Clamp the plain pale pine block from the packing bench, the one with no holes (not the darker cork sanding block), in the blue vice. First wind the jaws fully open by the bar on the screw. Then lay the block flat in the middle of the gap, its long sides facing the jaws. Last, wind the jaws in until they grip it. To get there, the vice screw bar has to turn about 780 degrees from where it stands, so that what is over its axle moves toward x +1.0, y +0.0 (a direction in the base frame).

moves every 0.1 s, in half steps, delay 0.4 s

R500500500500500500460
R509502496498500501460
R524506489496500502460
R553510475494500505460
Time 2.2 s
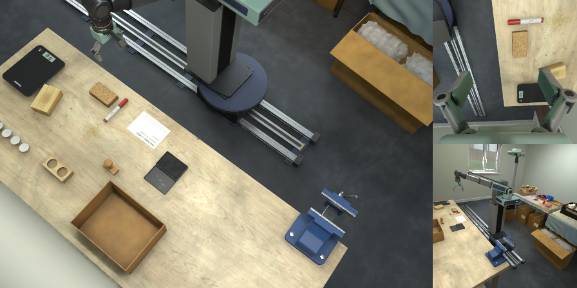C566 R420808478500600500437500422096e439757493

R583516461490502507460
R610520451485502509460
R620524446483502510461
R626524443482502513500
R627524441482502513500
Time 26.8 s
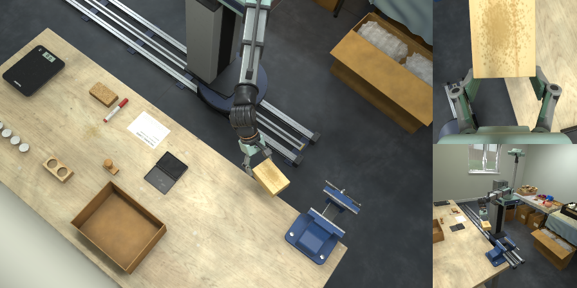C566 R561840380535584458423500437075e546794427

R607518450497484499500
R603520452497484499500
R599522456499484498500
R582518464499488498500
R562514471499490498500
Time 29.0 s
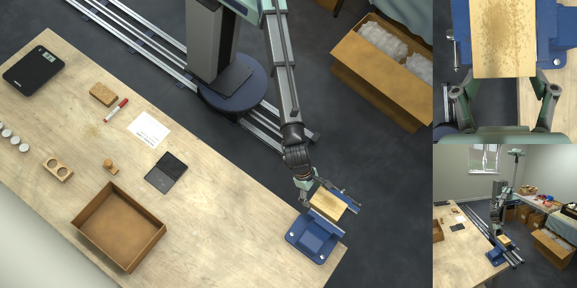C566 R606854360542585468439500421075e580805403

R514522491
R510514493
R505506496
hold
hold
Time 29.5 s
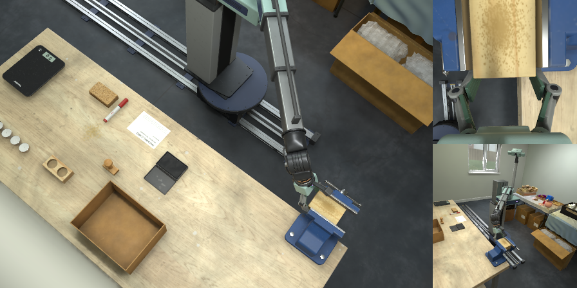C566 R608863358539587469439500421075e583813400

R500500500500500500511
hold
hold
hold
hold
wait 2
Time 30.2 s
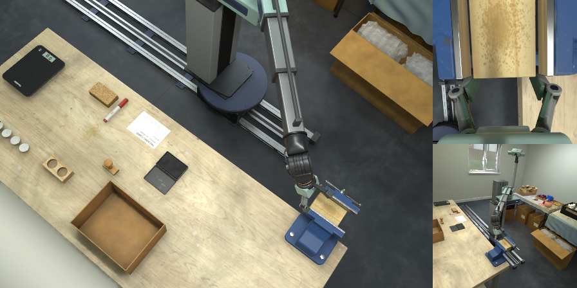C566 R609864357540587470439500421075e583814399

hold
R495500503
R488496508
R480494514
R477490517
R479492516
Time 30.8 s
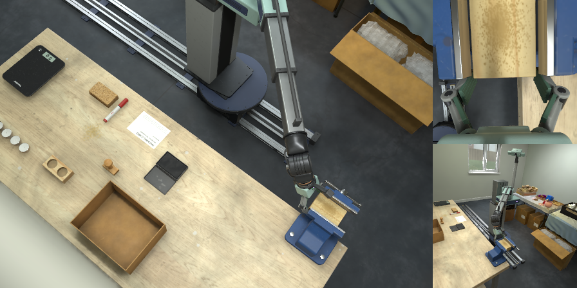C566 R609864357540587470439500421086e583814400

hold
hold
hold
R500500500500500500460
R500500500500500500460
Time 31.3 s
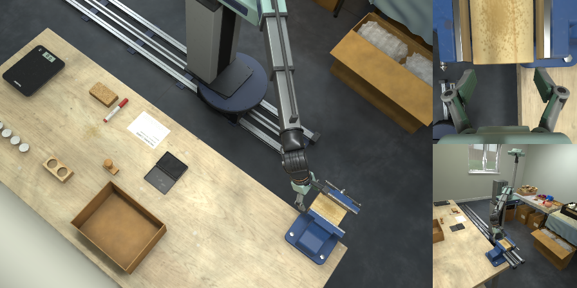C566 R605863360540587469439500421086e580813403

R500500500500500500460
R500500500500500500460
R500500500500500500483
hold
R504500498
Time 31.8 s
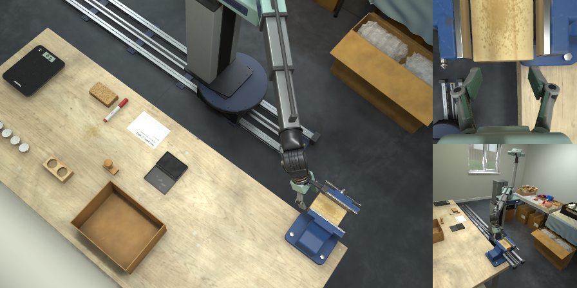C566 R604863360540587469439500421047e580813403

R508500494
R513500490
R515500489
R516500488
R516500488
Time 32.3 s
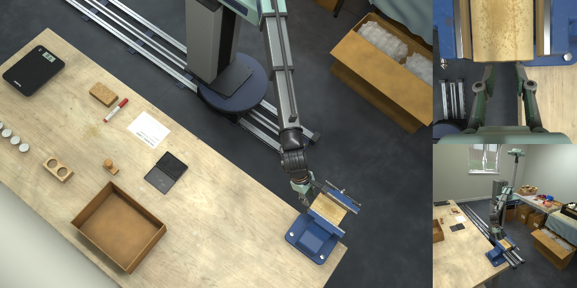C566 R605863360540587469439500421030e580813402

R515500489
hold
hold
hold
hold
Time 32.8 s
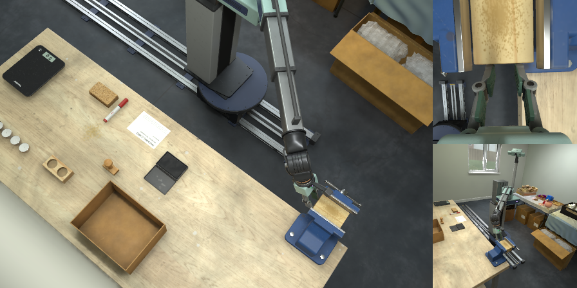C566 R608863358540587469439500421030e583812400

R489492510
R480482518501500502490
R473470532496502506470
R478466543490506511500
R495474546482514519500
R513484547477518526500
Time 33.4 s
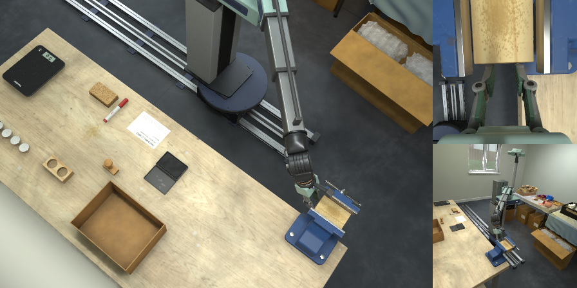C566 R607862358540587470439500421030e582811401

R527490545473522532500
R531494543472522535500
R534494544471524533500
R533494542471524533500
R535496541471524533500
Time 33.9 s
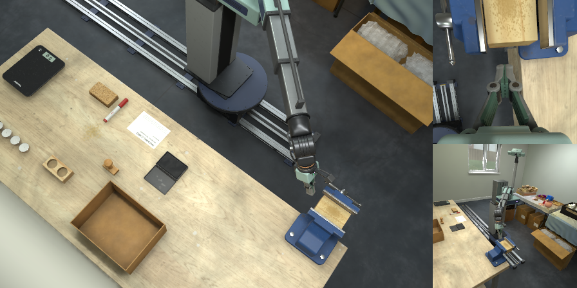C566 R606857367524587456434482427000e589807417

R535498537472522535500
R538502529472522535500
R540506519471522533500
R542510509471524533500
R544516499471524533500
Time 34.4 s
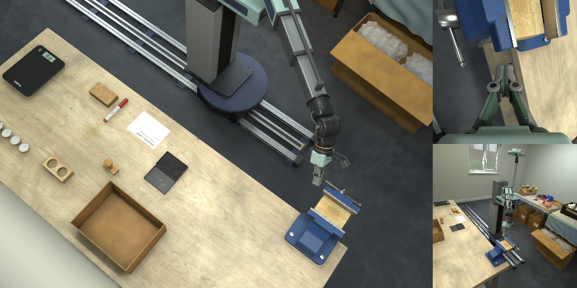C566 R613856376495578438431452446000e609811436

R546520494472524535500
R548520489471522533500
R548520489471522533500
R548520489471522533500
R539524493474520530500
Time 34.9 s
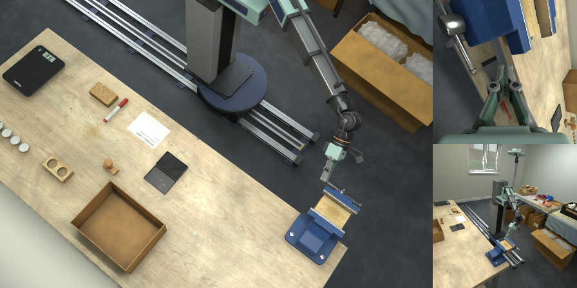C566 R622859378466559427438427469000e631822443

R528528498480516523500
R509540505487510515500
R494554507
R495576503
R506594493
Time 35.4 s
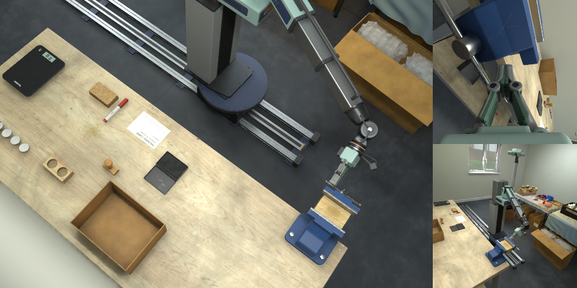C566 R631863377445535424454412493000e650839441

R528600476
R551592458
R576566440
R587532431
R589488430
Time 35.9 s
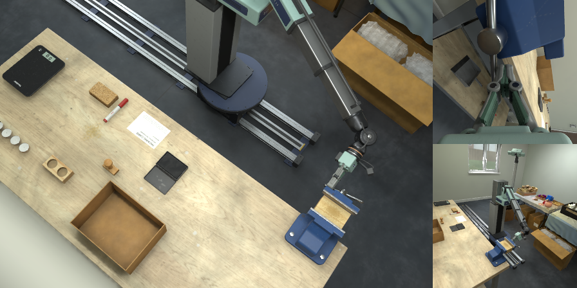C566 R632877377442530424457410498000e653854440

R578452435
R561420447
R539398464
R508392489
R486400509
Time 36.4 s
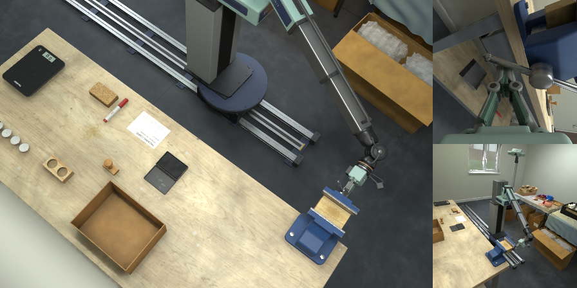C566 R645883366441530425456410498000e664860430

R472422520
R466440522
R468464522
R476480515
R485490511
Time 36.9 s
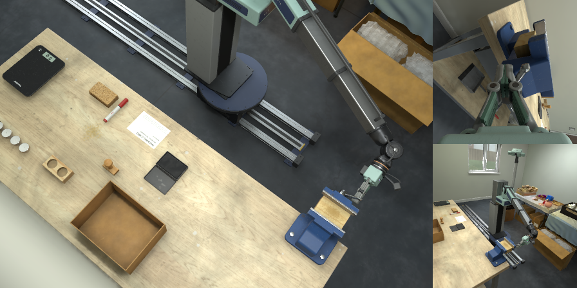C566 R650864362442531425456410496000e669841426

hold
hold
R496498502
hold
hold
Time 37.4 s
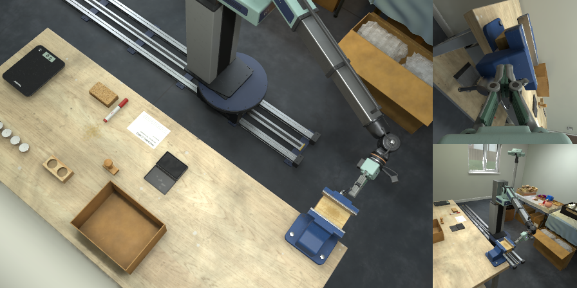C566 R645859365442531424456410496000e665837429

R495498503
R491496504
R488496508
R486494509
R485494511
R484494512
R482494513
R480494514
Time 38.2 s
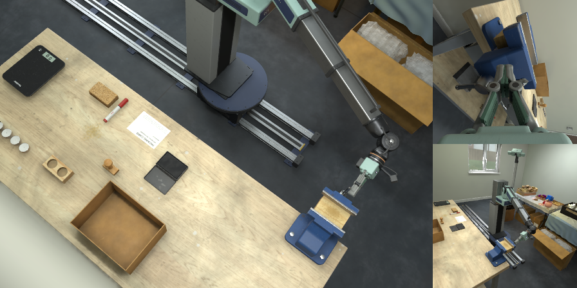C566 R645859366443531424456410496000e665837430

R480494514
R477494517
R475494518
R472494520
R497496504500500500500
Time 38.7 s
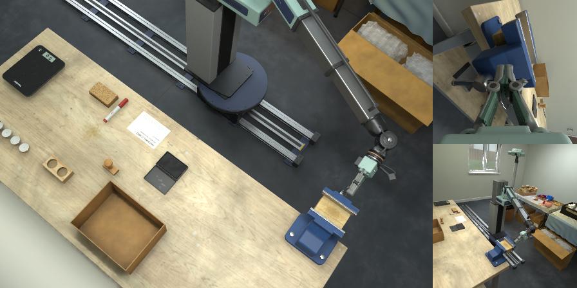C566 R644859367444531424456410496000e662836431

hold
hold
hold
hold
hold
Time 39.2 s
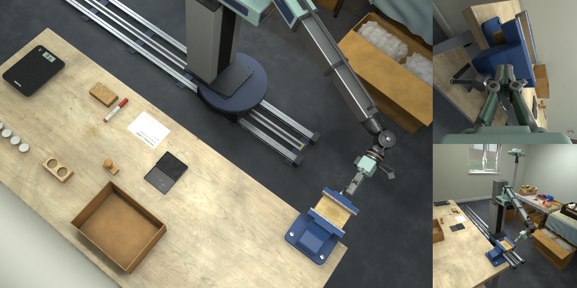C566 R643858367445531423456410495000e662836432

R497496504
R508494507
R523490516
R543478540
R558464559500500500540
R565448573500500500540
R561438578500500500540
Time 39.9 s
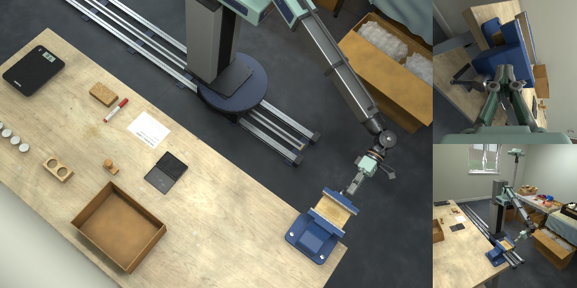C566 R644857368444531423456410496000e663836432

R549444563500500500540
R535458546500500500540
R521476526500500500540
R510490511500500500540
R502496504500500500534
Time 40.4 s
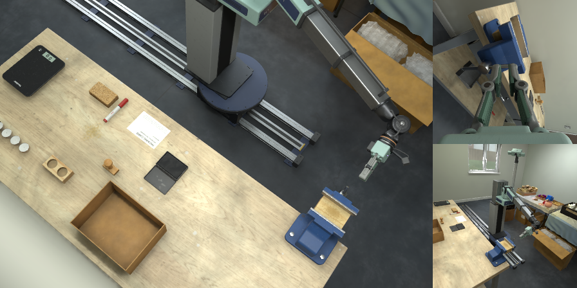C566 R656847381444531423456410496036e673827445

R500500500
hold
hold
hold
hold
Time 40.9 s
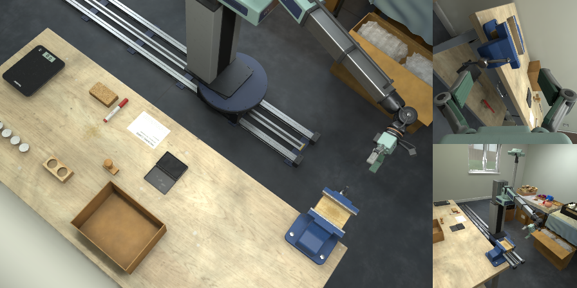C566 R659845385444531423456410496096e675824448

R502500499
hold
hold
hold
hold
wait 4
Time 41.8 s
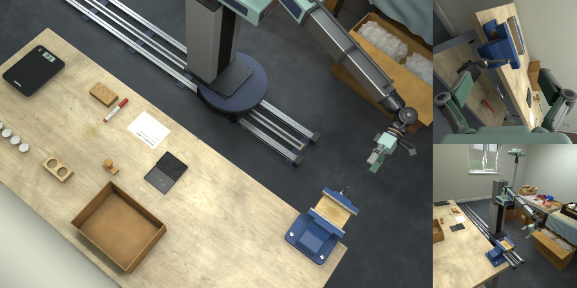C566 R659845385444531423456410496096e676824448

hold
hold
hold
hold
hold
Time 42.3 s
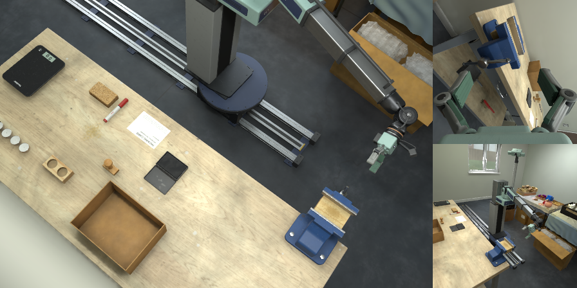C566 R659845385444531423456410496096e676824448

done
